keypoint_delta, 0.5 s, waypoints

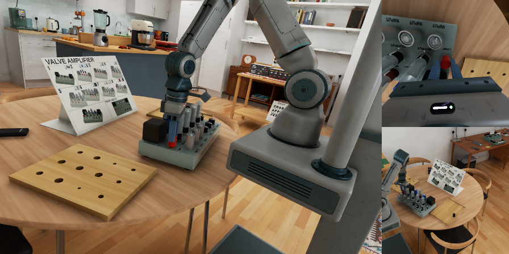R -19 298 688, 1 100 0, -14 0 -99, 25. Base. Camera 1128, 5 35 93, 99 -13 0

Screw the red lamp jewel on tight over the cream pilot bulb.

R500500500496500475504500525 B500500500
